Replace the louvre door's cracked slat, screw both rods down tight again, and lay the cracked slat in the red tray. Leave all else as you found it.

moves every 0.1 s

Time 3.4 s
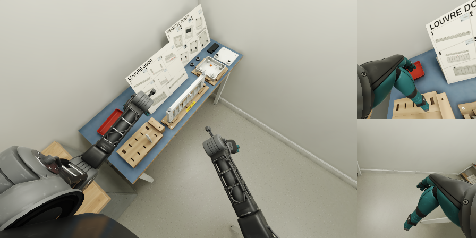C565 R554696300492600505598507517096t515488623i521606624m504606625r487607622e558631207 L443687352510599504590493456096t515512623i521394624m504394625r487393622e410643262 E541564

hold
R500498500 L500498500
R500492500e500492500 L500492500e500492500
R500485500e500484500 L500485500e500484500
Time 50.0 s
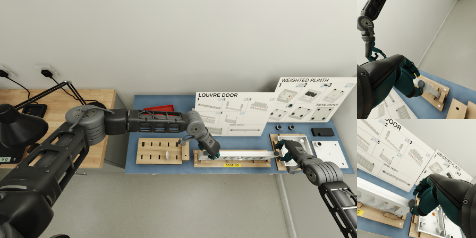C567 R617684284500600499520501598033t515523625i524571625m507571625r490540566e618608174 L531683285500600500422500563033t514477624i524430625m507429625r490460566e429609290 E516567

R502500500500542500500 L501500500499542500500
R501501500500550500500 L500500500500549500500
R500500501500556500500 L500500500500555500500
R499499501500558500500e453543534 L501499500500557500500
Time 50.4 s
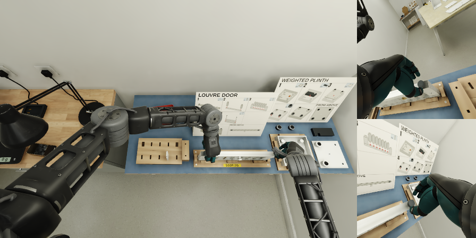C567 R618683284499600501582500558033t515523625i524571625m507571625r490540566e600628176 L531683285500600499486501599033t514477624i524430625m507429625r490460566e448608289 E516567

R499500500499558500500 L501500500501557500500
R499500501498556500500 L501500500501556500500
R498501501498552500500 L500501500501553501500
R497502501499545500500e474507547 L500502501501545501500e532498481
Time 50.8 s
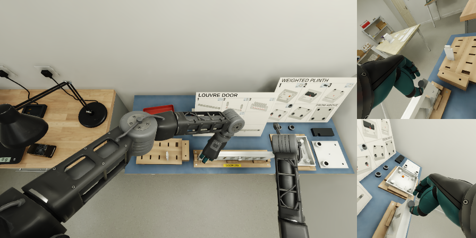C567 R618683284500600501598501482033t515523625i524571625m507571625r490540566e582639195 L532683284500600499561500579033t514477624i524430625m507429625r490460566e470603282 E516567

R497504501499536500500 L500505501501537500500
R498507501499528500500 L500508500501529500500e513505486
R498509501499520500500 L500509501502521501500e510505488
R499510500499510500500 L500510499501510501500
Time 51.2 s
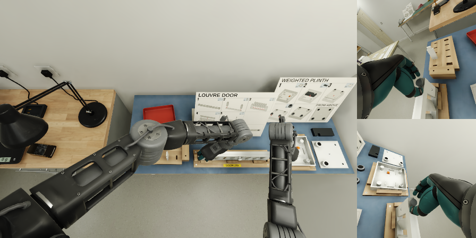C567 R618686284500600501585500447033t515523625i524571625m507571625r490540566e576640208 L532686284500600499586501551033t514477624i524430625m507429625r490460566e476604276 E516567

R500509500 L500509500
R500505501
L500502500
hold
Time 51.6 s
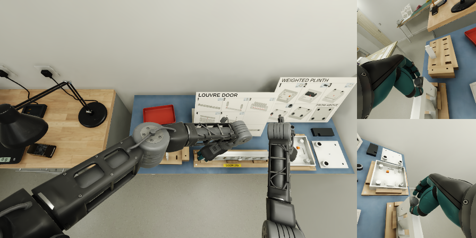C567 R618688284500600500584500446033t515523625i524571625m507571625r490540566e575640209 L532688284500600500586501550033t514477624i524430625m507429625r490460566e478605274 E516567

hold
Rt500506500i500495500m500493501 Lt501492500i500508500m500508500
R500500500500499500500m500490501 L500500500500499500500t501494499i499502500m500502500
R500500499500498500500i500495500m500495500 L500500500500498500500t502480495i498509498m499509497r500500498
